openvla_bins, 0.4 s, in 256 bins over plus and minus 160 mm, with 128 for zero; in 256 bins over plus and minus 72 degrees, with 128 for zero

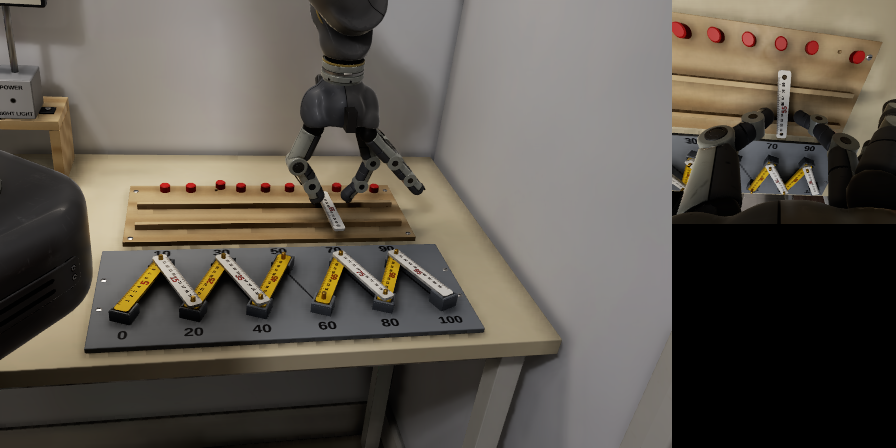R -5 -54 1027, -8 86 51, 97 -7 25, 26, tips 0 -26 176, 30 124 157, 0 24 178, -30 125 157. Camera 520, 10 -86 -50

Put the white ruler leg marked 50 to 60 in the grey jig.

127 132 129 128 128 128 43 128 128 128 128 128 128 128 128 128 128 128 128
